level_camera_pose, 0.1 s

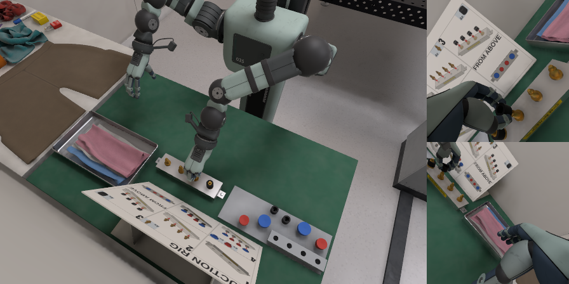R -237 627 608, 1 100 1, -50 1 -87, 81, tips 12 -11 103, 18 88 105, 4 90 105, -11 90 102. L -64 721 334, 0 100 0, 50 0 87, 15, tips 13 -25 105, 20 -53 105, 5 -53 105, -9 -37 47. Base. Camera 802, -1 85 52, 100 1 0
R441657402501600501450501413081t500500500i500500500m500500500r500500500 L484680334500600500550500587015t500500500i500500500m500500500r500500500 B500500500

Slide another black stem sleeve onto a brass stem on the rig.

Ri500501499 L484681334500600500550500587000t501488497i499507498m500504498
